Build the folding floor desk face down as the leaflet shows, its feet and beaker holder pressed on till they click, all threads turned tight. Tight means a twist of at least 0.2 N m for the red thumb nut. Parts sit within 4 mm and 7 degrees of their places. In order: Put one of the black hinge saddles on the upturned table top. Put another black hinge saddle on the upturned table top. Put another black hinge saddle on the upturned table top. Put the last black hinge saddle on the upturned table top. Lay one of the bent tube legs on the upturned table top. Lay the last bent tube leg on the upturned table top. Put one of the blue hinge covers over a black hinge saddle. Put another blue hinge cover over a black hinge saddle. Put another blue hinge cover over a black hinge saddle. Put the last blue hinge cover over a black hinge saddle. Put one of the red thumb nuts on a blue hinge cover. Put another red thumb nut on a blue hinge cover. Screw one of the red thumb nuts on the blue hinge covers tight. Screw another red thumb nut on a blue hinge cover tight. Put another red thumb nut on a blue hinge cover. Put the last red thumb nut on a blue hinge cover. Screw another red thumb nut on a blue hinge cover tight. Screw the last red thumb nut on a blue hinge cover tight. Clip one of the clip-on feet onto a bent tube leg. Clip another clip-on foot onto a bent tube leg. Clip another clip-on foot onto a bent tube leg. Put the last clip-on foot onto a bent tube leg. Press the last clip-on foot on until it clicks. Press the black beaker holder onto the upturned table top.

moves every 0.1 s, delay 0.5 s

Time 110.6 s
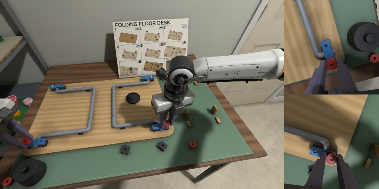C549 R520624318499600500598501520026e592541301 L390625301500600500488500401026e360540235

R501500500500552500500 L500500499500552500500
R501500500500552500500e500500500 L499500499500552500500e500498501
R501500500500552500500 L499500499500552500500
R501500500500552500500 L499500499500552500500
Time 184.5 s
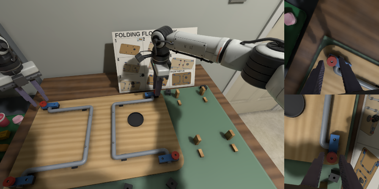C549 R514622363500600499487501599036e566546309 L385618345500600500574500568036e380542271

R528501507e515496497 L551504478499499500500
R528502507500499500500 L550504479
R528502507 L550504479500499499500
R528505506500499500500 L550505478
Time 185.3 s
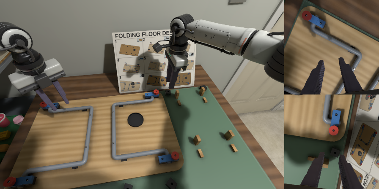C549 R531616367500600500485500599036e577542307 L420609330499600500572501569036e378536268

R527503507 L550503478500499500500
R528503507501499499500 L550504478
R528503506501499499500 L550504479
R527503506500499500500 L550503479500499499500
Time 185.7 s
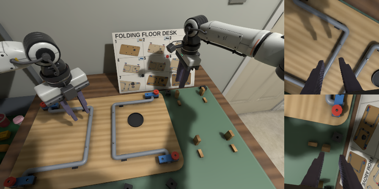C549 R544617369500600499483501598036e582543305 L442610320499600500572500569036e383536274

R527503506500499500500 L550503479
R525502505500499500500 L549503479
R522502505500499500500 L549504478
R520502505 L549504479500499499500e544501512
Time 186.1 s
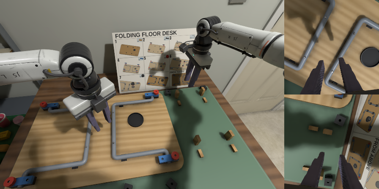C549 R556618372500600500481500598036e586544304 L464612310499600500571501570036e395537283

R518502504 L548503480
R515502504500499499500 L543502481
R513501503 L537502484
R511501502 L529502488
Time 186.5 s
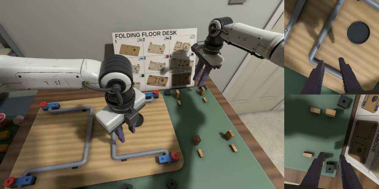C549 R568620374500600500480500598036e588544303 L486613300499600500570500571036e412539291

R509501502 L522502491500499499500
R506501502 L514501494
L506500497
hold
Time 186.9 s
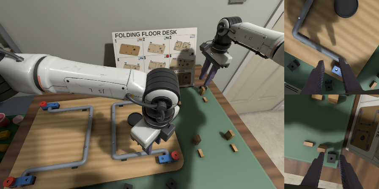C549 R576620376500600500479500598036e588545303 L506614291499600500570500572036e432539295

hold
hold
R500510501500499500500
R499521501500498501500
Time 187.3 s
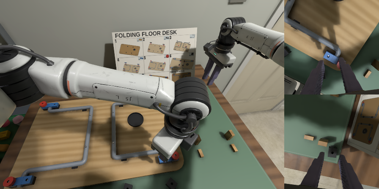C549 R580621377500600499478501598036e587545303 L516615286500600500569500572036e442540294

R499526501
R499525501501499500500
R499520501
R500514500500500500477
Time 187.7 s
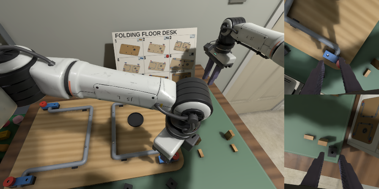C549 R580621377500600500478500598036e587545303 L517615286500600500569500572036e442540294

R500507500500500500500
hold
R501500500
hold
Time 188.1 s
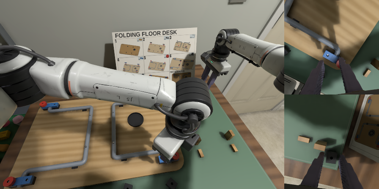C549 R580632377500600500476500597036e585550304 L517615286500600500569500572036e442540294

hold
hold
hold
R500498500
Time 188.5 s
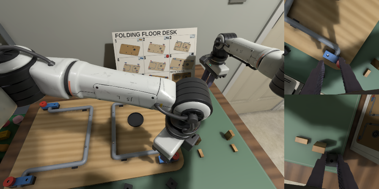C549 R580634378500600500476500597024e583552304 L517615286500600500569500572036e442540294

R500489500
R500477500
R500465500
R500458499500498500500
R497465497500489500500
R495477495500478500500
R494488494499470500500
